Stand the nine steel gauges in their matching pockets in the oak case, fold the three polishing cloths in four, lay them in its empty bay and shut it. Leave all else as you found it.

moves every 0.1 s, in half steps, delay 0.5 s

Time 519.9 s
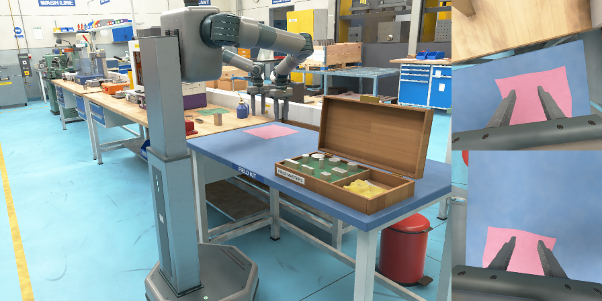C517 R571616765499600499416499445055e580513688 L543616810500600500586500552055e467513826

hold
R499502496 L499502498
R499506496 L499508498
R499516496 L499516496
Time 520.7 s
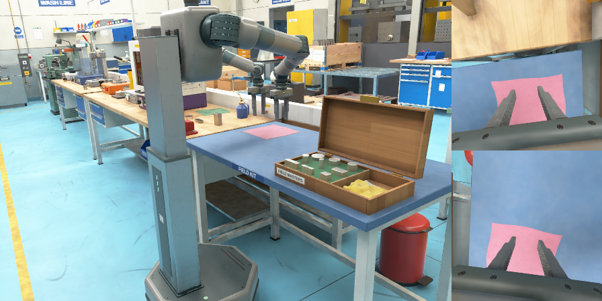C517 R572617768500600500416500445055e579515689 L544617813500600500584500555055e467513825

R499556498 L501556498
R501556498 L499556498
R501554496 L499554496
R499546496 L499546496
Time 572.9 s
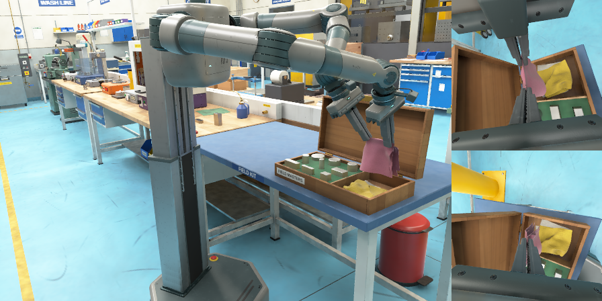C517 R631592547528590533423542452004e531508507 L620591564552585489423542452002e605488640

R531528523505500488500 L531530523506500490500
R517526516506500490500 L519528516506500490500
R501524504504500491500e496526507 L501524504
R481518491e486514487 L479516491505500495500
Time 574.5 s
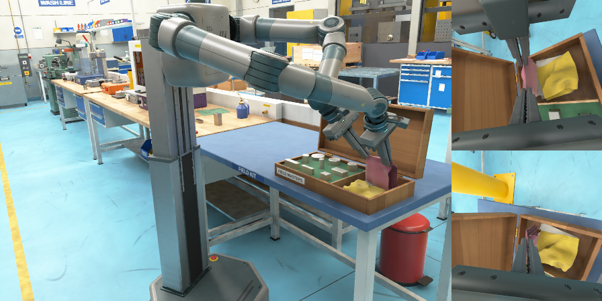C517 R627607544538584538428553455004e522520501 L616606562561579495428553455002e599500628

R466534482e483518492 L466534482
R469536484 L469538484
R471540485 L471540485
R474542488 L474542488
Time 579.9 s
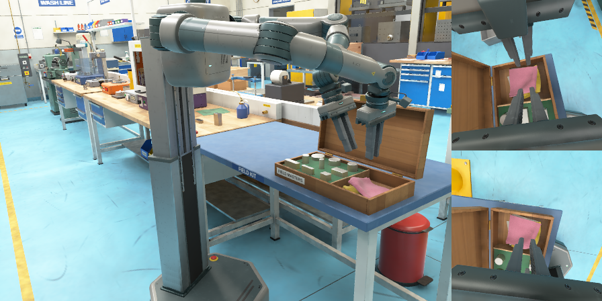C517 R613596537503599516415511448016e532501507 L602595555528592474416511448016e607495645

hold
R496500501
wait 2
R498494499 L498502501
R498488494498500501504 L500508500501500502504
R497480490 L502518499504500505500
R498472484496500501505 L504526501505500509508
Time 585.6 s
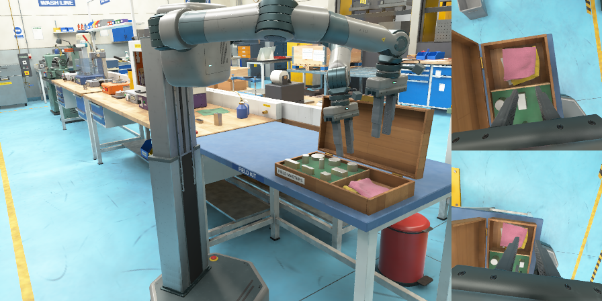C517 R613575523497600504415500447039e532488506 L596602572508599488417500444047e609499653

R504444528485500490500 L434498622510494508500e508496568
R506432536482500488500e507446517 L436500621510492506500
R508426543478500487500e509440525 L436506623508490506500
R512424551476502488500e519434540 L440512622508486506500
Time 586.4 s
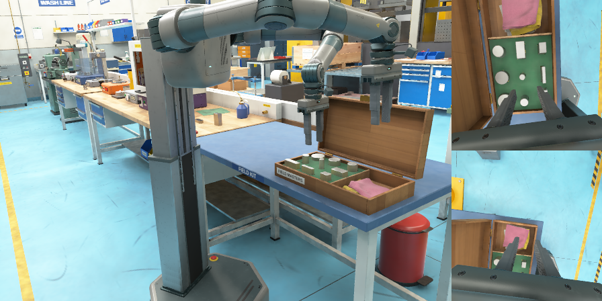C517 R614562530505599491415500447039e532477508 L577602609502600498421500438053e613496674

R538468577474514495500e558484615 L461536621502476499500
R538476579474514497500e559494625 L467534623500474500500e461558639
R540478576474512497500e556502630 L476532625500474500500e453550652
R535480573476512496500e551510625 L490528621500474500500e441540657
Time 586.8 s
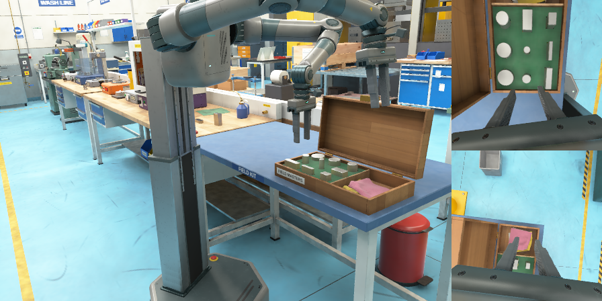C517 R617554539509597479414497450039e536468517 L570606625500600500428500431056e612501689

R531480568478510496500 L500524612500476500500e435526648
R526484555482510497500 L506518596502480499500e440514628
R520488542485508498500 L507514579502482499500e449502601
R514490529489506499500 L508510558
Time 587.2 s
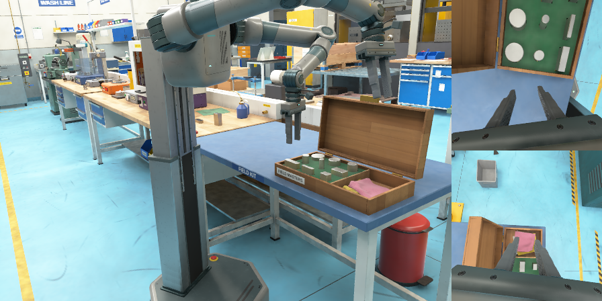C517 R624550550509593465410492457039e545466534 L566612644500600500438500422056e607509709

R510492520491504498500 L505506540500490500500
L502504524
hold
hold
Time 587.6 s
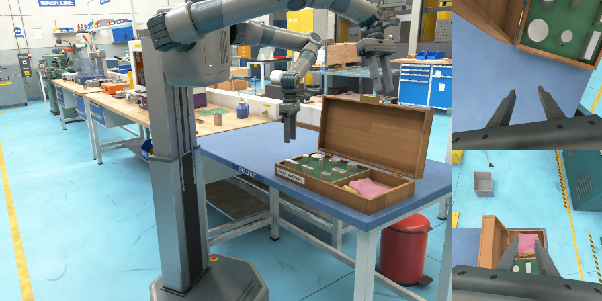C517 R629547561508589455408489463039e550467550 L566615660500600500447500415056e598512730

hold
hold
hold
hold
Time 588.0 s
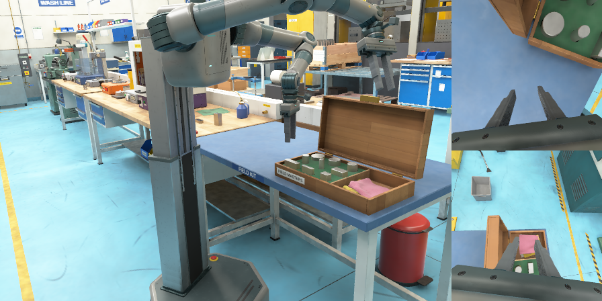C517 R631547563507587451407488465039e552468556 L567616666500600500451500413056e594511736

R495498497 L497496497
hold
hold
R495498497 L497498497
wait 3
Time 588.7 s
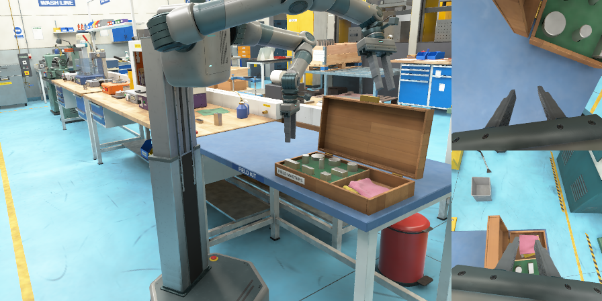C517 R631547563508587451407488465039e552468556 L567616666500600500451500413056e594511736

B498501505
B491502519
B483503537
B476504551
L489496507499500498500 B474505556
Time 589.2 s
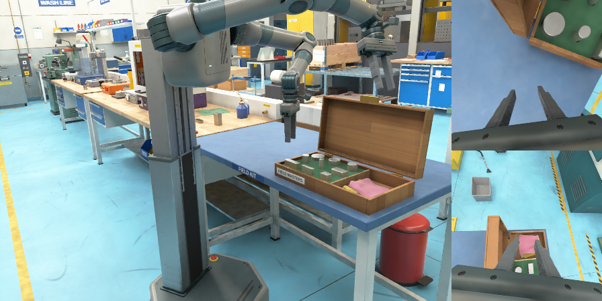C517 R631547563508587451407488465039e552468556 L567616665500600500451500413056e595511736

B476505551
B483504536
B493502517
L507500488
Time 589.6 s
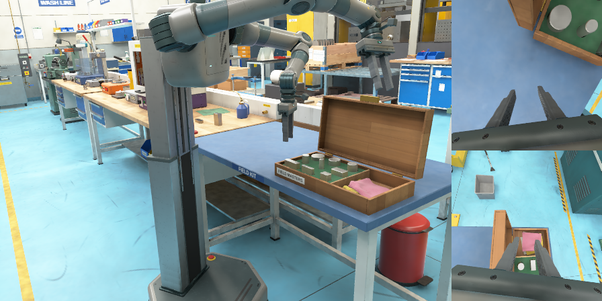C517 R633548577511587452410488458039e554468568 L562616675499600500457500410056e580511752

hold
hold
hold
hold
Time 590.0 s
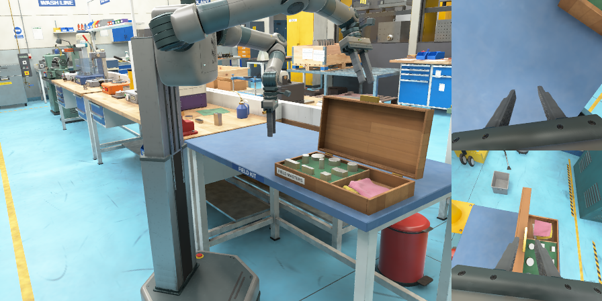C517 R629546608518587453416488447039e555469584 L547616695501600499469500405056e561512768

hold
hold
hold
hold
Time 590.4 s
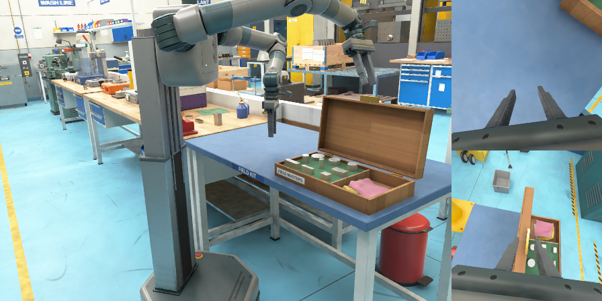C517 R632548604517587454416488447039e555468583 L550617692500600501469500405056e562511768

hold
hold
hold
hold
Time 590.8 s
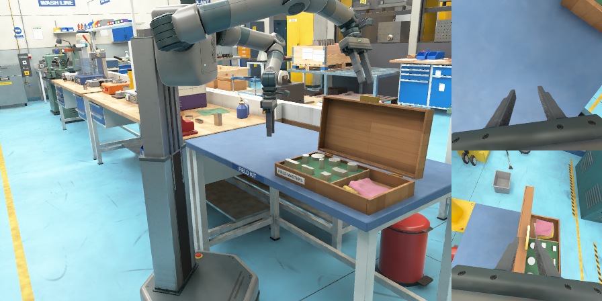C517 R631546606517587454416488447039e555468583 L548616694500600500469500405056e562511768

R497502497
R496508495500500500497
R496514493
R493522491500500500497
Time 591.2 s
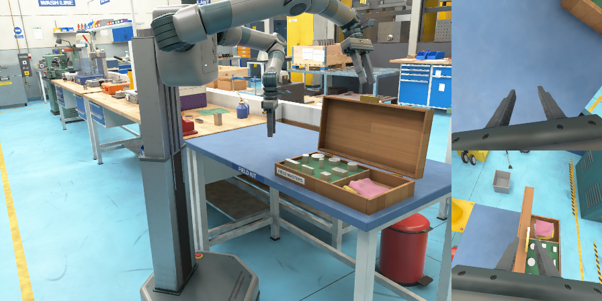C517 R631547606517587454416488447039e555468583 L549616694500600500469500405056e562511768

R493530491
R493538489502500499496
R493542489
R492544488501500498500
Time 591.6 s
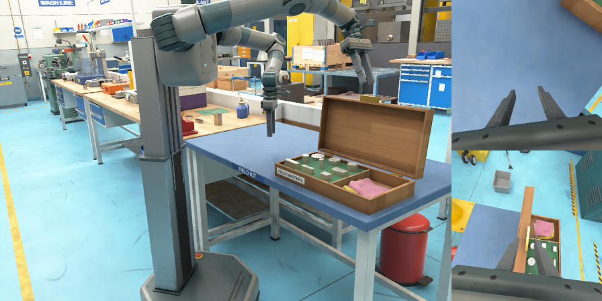C517 R631547606517587454416488447036e555469583 L549616694500600500469500405056e562511768

R493542489
R493536491499500498497
R494524493
R495516495
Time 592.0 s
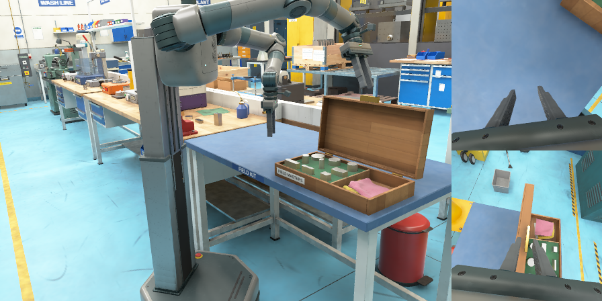C517 R630553604517587454416489447029e556472581 L549616694500600500469500405056e562511768

R495510495502500499500
hold
hold
hold
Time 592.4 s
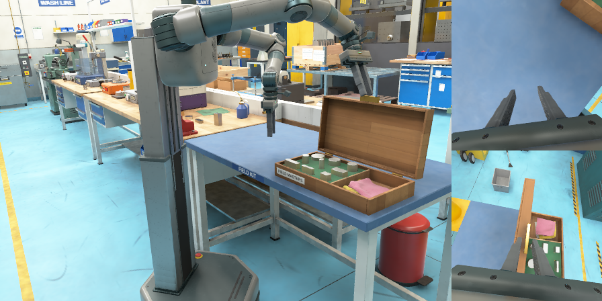C517 R630559603518587454416489447026e556475580 L549616694500600500469500405056e562511768

hold
R496496499500500500495
hold
R496496499500500500495
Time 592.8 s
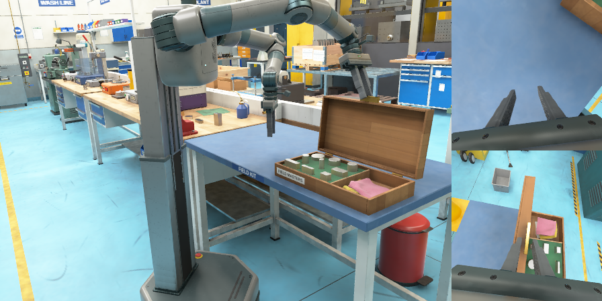C517 R630561603518587454416490447026e557476579 L549616694500600500469500405056e562511768

R498498499
R498498499500500500495
hold
R496498499500500500497
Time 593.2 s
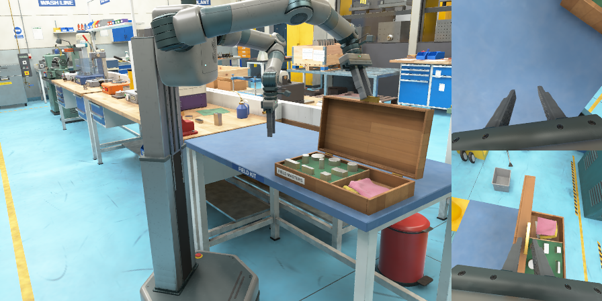C517 R630561603518587455416490447021e556476579 L549616694500600500469500405056e562511768

hold
R496498499500500500497
hold
hold
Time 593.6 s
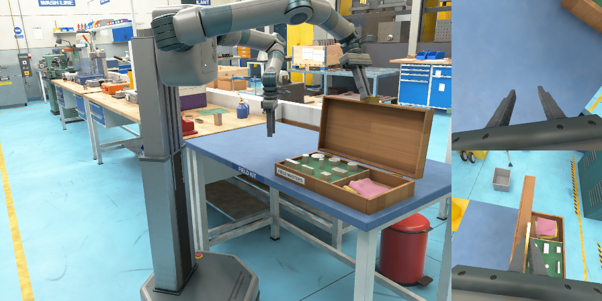C517 R630561603518587454416489447011e557476579 L549616694500600500469500405056e562511768

R495498497500500500505
hold
hold
hold
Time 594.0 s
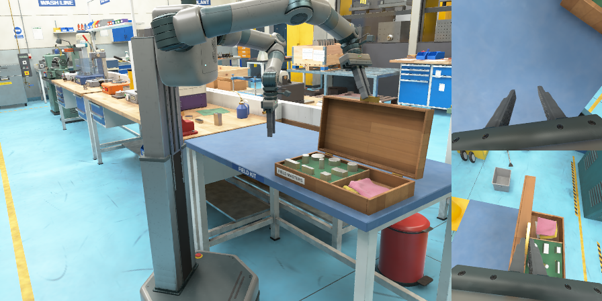C517 R630561603518587454416489447009e557476579 L549616694500600500469500405056e562511768

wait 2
R493498498501502498500
R491498496e499494502
R488496493503502495500e497488490
R483496490504502493500
R477496485506502490500
R472496483508502490500
R465496478509502487500
R462496475510502485500
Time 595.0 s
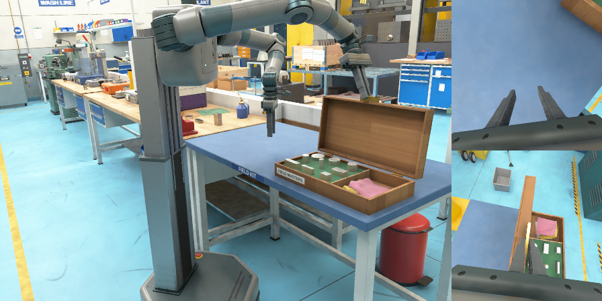C517 R630561602519587455416490446009e556474578 L549616694500600500469500405056e562511768

R457498472512502482500
R453500471514502482500
R450502470513502480500
R450504470513502480500
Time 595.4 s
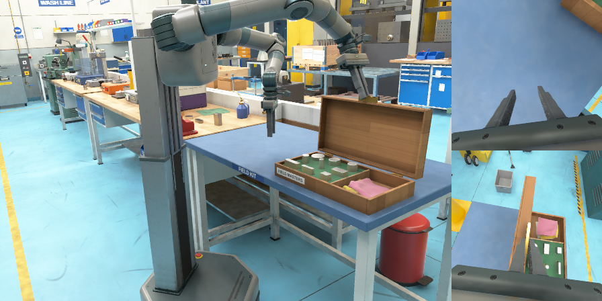C517 R627560601523587457416495446009e555470571 L549616694500600500469500405056e562511768

R450506470514502482500
R452506470516500481500e475484432
R453508471514500482500
R456508475514500484500
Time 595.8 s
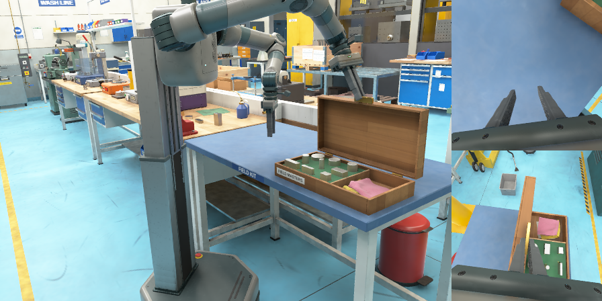C517 R621560597531587462416506446009e552465559 L549616694500600500469500405056e561511768

R460510476512502484500
R466508480511500487500
R471508483509502489500
R475506486508500492500
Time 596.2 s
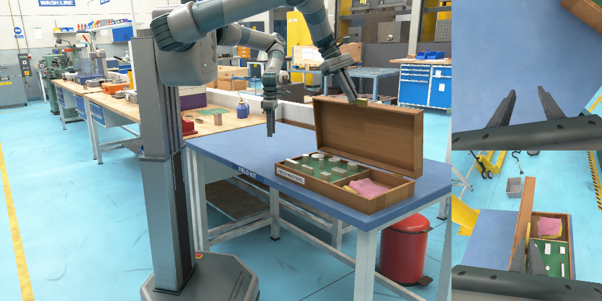C517 R613561592542585469418521447009e548462548 L549616694500600500469500405056e561511768

R481504491
R486504494503502495500
hold
hold
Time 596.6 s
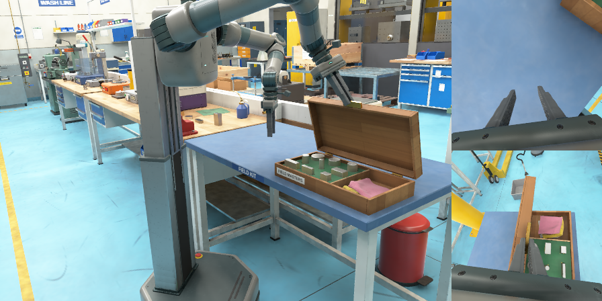C517 R609563589548584473420530449009e545462540 L549616694500600500469500405056e561511768

R496500499502500499500
R496500499
hold
hold
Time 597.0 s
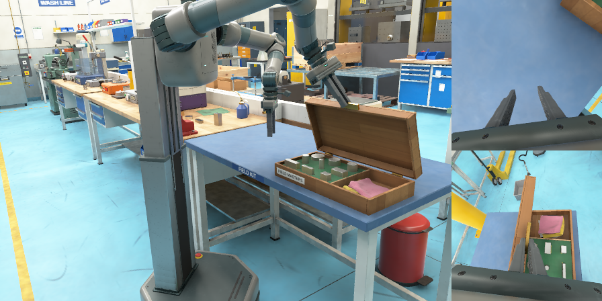C517 R606564587551582475421534449009e544462538 L549616694500600500469500405056e561511768

R493500498
R493500498502500499500
R490502494503500497500
R486504494505500496500
R483506490507500494500
R480508489506500492500
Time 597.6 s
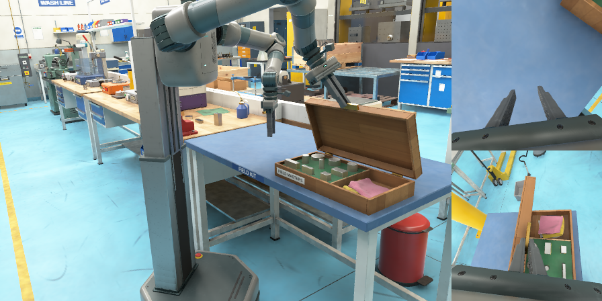C517 R606564587551582475421534449009e544462537 L549616694500600500469500405056e561511768

R475510486508500490500
R473512485508500490500
R469514484509500487500
R468516482511500487500
